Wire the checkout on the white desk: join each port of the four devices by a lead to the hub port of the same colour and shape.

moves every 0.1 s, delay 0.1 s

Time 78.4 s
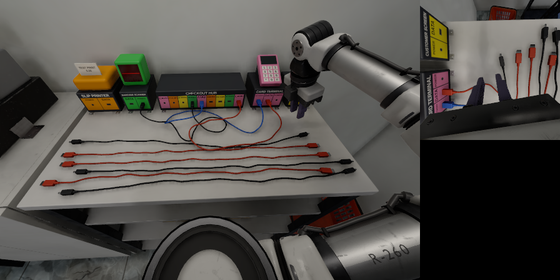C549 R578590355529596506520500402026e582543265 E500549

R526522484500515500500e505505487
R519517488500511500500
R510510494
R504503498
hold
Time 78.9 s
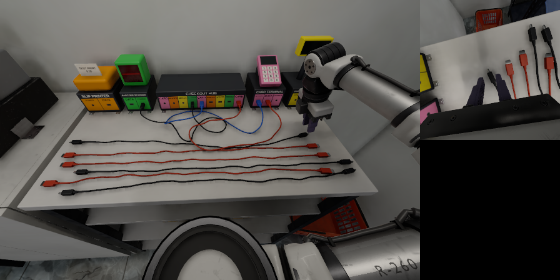C549 R586598350529596501504500400026e584545261 E500549

R500500500
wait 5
R499502500500497500500
R498505500500493500500
R498507499500490500500
R498508499500488500500
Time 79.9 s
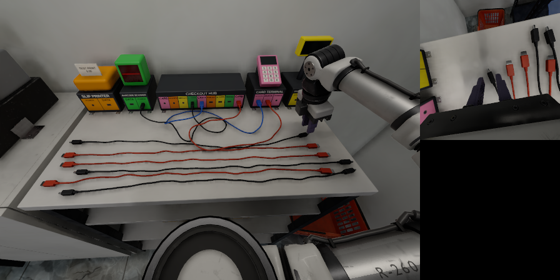C549 R586599350529596503511500401026e584546260 E500549

R498510499500489500500
R498513499500490500500
R498515500500494500500
R499514500
R500509500
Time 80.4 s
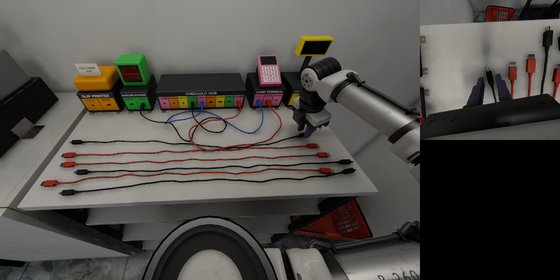C549 R585606350528596507526500403026e586551257 E500549

Re499498500
hold
R500499500500500500474
hold
hold
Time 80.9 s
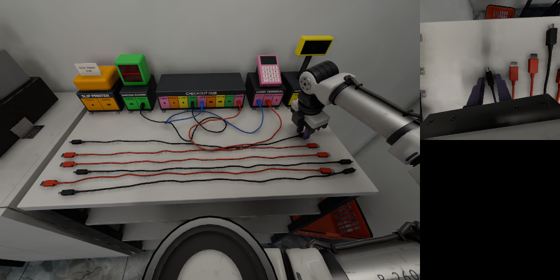C549 R585606350528596507526500403017e586550257 E500549

R500500500
hold
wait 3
R497489500500497500500
R494477500500493500500
R492471501500488500500
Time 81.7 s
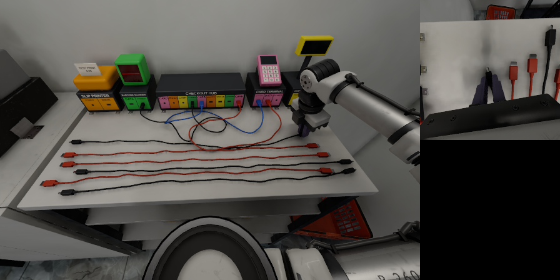C549 R584602350528596509530500405011e586549256 E500549

R492475504500484500500
R494483507500482500500e499496498
R495489508500481500500e500499499
R496493509500480500500e501503500
R496495510500479500500e502506501
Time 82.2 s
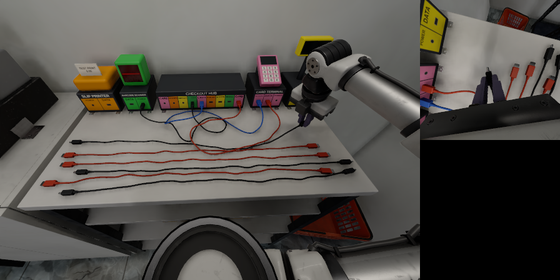C549 R581594352525596516554500416011e585547255 E500549

R495496511500480500500
R495496512500480500500
R495497513500480500500
R495498514500480500500
R493499515501480500500e501507508
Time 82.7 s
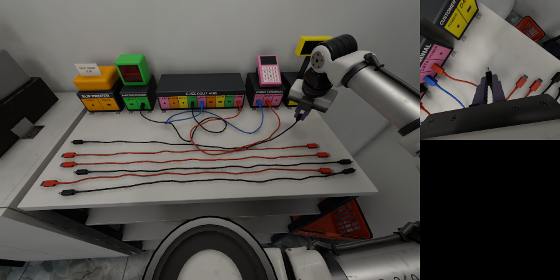C549 R578592359516596524582500443011e586552258 E500549

R493500516501480499500e500505510
R493501517500480499500e500507512
R493503519500480500500e500508515
R493504521500480500500
R492506522500480500500
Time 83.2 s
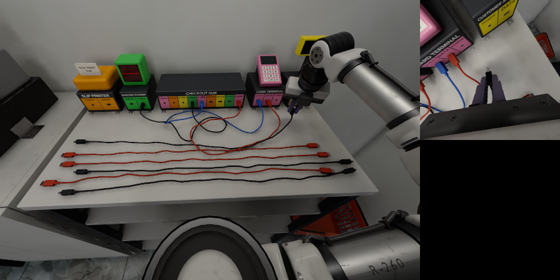C549 R575593368507596528597500475011e586555265 E500549

R492508525500481500500
R492511528500483500500
R494511526500486500500
R495510521500490500500
R497506512501495500500
